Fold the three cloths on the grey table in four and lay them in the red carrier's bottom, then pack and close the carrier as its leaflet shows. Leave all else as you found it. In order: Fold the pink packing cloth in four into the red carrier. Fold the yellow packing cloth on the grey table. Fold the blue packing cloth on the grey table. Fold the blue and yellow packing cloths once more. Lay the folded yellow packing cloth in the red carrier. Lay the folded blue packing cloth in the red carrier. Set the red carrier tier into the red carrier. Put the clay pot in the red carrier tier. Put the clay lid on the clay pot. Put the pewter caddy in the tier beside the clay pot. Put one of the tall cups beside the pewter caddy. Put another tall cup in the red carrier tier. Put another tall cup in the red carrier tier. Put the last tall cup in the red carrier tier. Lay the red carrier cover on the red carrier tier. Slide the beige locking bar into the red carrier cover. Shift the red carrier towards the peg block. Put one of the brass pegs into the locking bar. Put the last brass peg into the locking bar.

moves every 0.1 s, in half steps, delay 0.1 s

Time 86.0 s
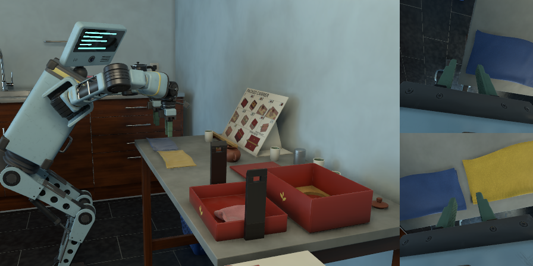C513 R465601682499600499529500404039e421529621 L444601746500600500529500404039e399558808

hold
B500498500
B500493500
B500486500
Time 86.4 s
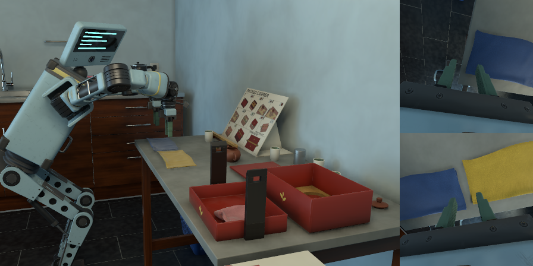C513 R465601682500600499530500404039e421529620 L444601746500600500529500404039e399558808

B500480500
B500474500
B500470500
B500467500
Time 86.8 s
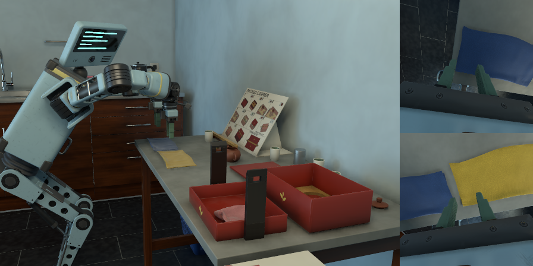C513 R468601673500600499530499404039e423529613 L447601737500600500529500404039e401558800

B500466500
B500467500
B500470500
B500474500
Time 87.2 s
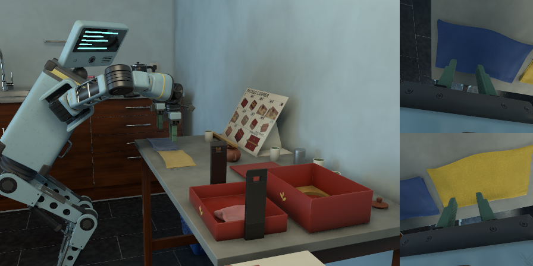C513 R472601659500600500530500404039e428529599 L451601723500600500529500404039e406558786

B500479500
B500485500
B500492500
hold
